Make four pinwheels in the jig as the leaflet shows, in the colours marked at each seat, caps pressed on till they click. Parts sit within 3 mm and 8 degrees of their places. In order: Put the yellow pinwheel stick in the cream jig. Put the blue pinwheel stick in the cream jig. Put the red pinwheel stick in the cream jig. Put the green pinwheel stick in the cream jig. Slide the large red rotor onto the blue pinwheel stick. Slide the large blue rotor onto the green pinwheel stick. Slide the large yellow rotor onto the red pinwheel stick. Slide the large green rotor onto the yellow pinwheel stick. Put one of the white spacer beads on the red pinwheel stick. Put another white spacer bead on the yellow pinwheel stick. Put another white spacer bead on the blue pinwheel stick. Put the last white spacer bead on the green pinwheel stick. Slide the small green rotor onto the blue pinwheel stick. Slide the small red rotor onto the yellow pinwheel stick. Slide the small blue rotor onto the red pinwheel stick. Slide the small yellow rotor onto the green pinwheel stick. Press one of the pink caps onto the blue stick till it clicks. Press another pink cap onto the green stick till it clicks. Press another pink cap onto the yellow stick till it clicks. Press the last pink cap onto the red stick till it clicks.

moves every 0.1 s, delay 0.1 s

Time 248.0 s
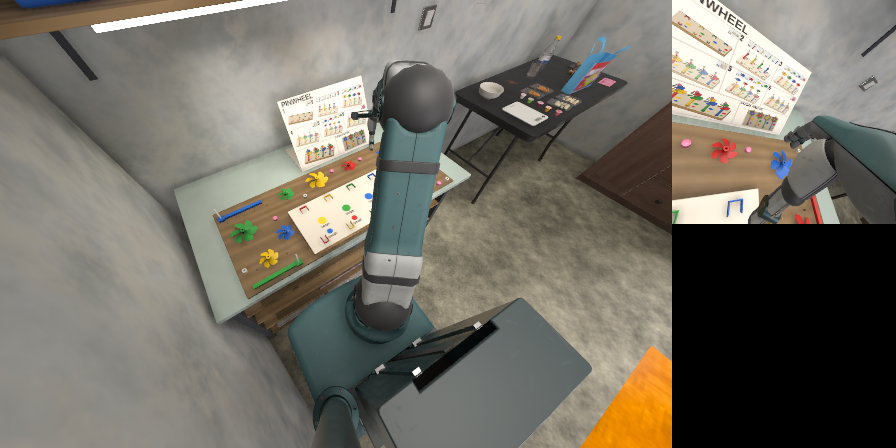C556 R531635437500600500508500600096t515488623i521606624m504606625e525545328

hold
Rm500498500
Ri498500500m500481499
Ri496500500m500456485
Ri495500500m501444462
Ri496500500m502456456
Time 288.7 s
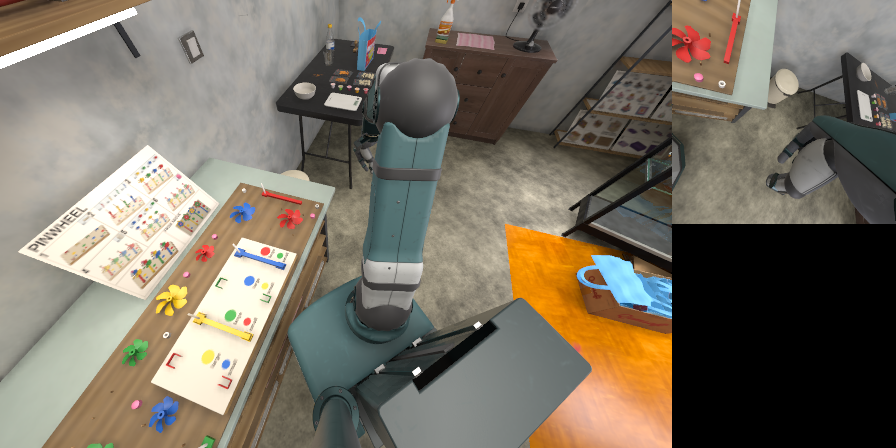C556 R528644404536589472453543577010t515529625i515565625m506544574e524541322

B500500582
B500500579
B500500576
B500500572
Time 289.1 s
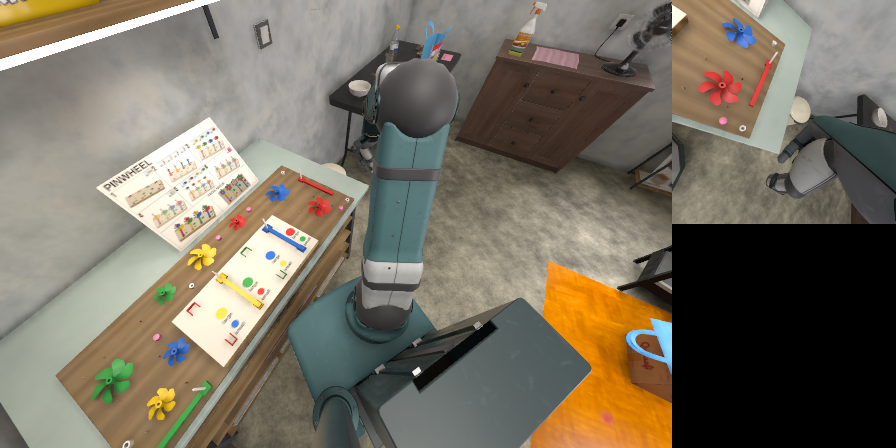C556 R528644404536589472453543577010t515529625i515565625m506544574e524541322

B500500566
B500500560
B500500554
R501500500 B500500548
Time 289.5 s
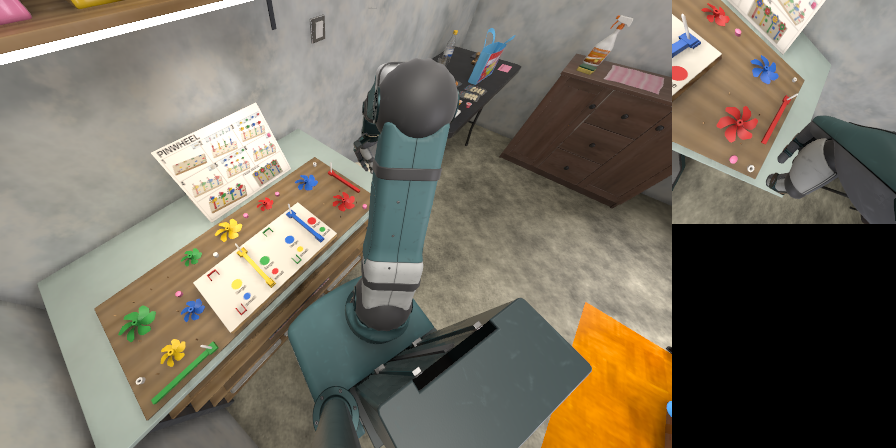C556 R528644404536589472453543577010t515529625i515565625m506544574e524541322

B500500541
B500500534
R500500500500501500500 B500500527
B500500519
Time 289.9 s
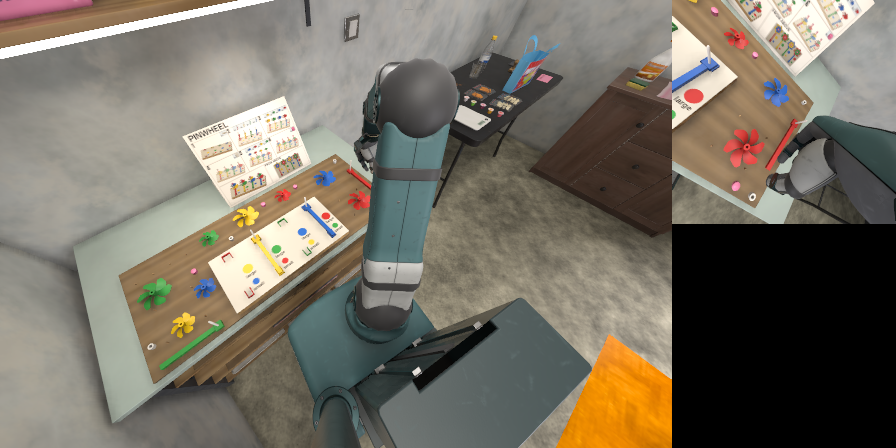C556 R528644404536589472453543577010t515529625i515565625m506544574e523541322

B500500511
R501500500
hold
hold
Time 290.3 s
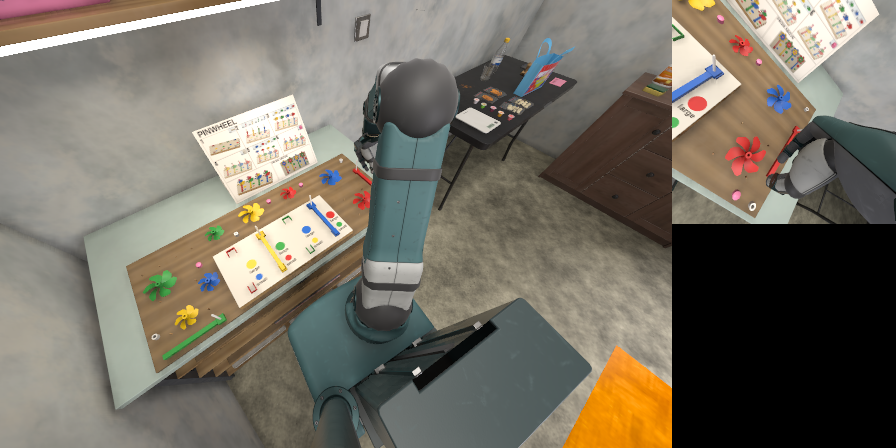C556 R528644404536589472454543577010t515529625i515565625m506544574e523541322

hold
R498502507499500500500
R497506516498499500500
R494512531495498500500
R491516542494498500500
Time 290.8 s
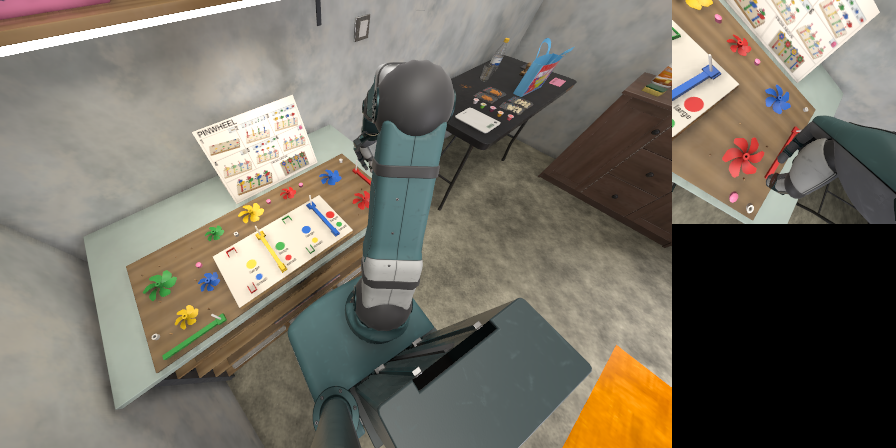C556 R528645407536589471453544577010t515529625i515565625m506544574e523543325

R489520549493498500500
R489522551493498500500
R489523552493497500500
R489524550494498500500
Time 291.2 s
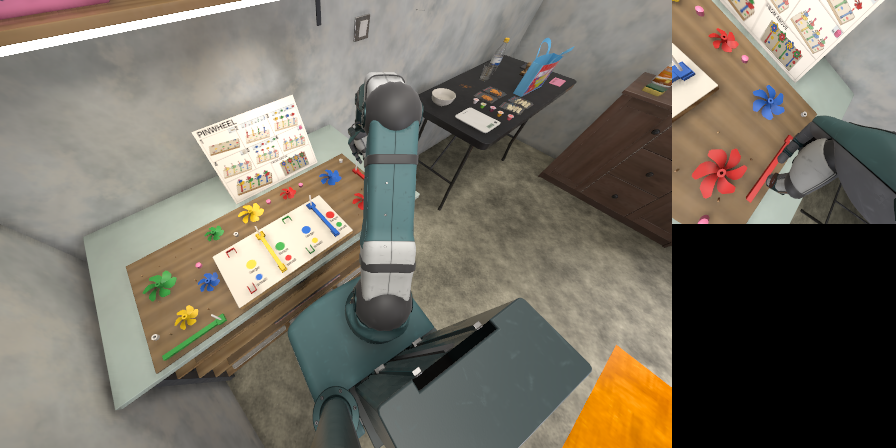C556 R523652426537585463451552570010t515529625i515565625m506544574e521560345

R490524543495498500500
R493524534497499500500
R496519520498499500500
R498513509
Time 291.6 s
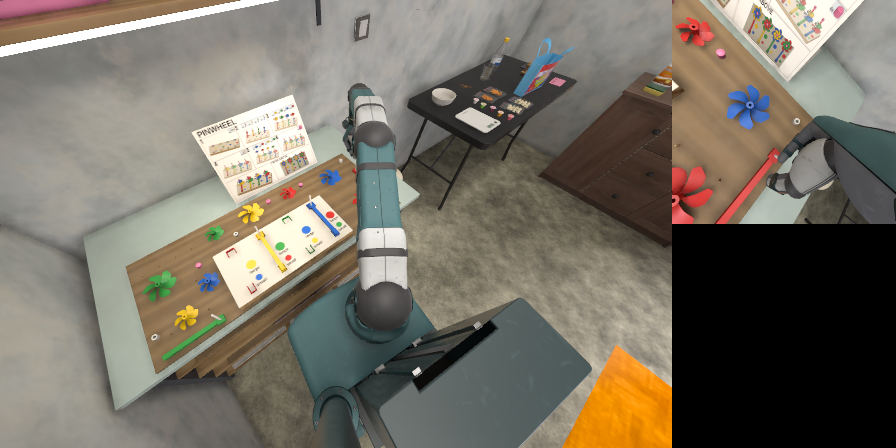C556 R519662444538582456450558564010t515529625i515565625m506544574e519589362

hold
hold
hold
R501500500
